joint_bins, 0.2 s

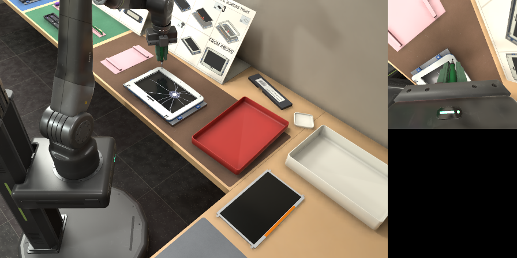R joints -63 31 84 1 64 -41, 335 404 83, 0 1 -100, 97 24 0, 17. Torso joints 348. Base. Camera 370 -765 900, 7 69 -72, 100 -4 5

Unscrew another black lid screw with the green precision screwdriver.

128 128 128 128 129 37 18 128 128 128 128
